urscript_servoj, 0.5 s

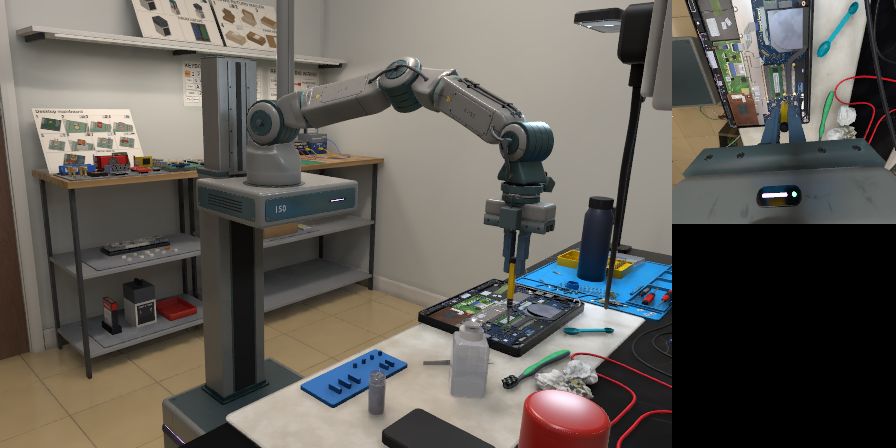R joints -18 71 -44 53 45 68 70, 749 11 130, 1 0 -100, 100 3 1, 10. Torso joints 560. Base. Camera 1150 -848 409, -69 69 -23, 70 71 2
servoj([-0.3182, 1.2474, -0.7602, 0.9326, 0.7816, 1.1874, 1.2261])
rq_move(231)
set_torso([0.560])
set_base([0.000, 0.000, 0.0000])

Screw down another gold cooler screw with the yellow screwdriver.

servoj([-0.3440, 1.3053, -0.8971, 0.9017, 0.9267, 1.2461, 2.2460])
rq_move(255)
set_base([0.000, 0.000, 0.0001])
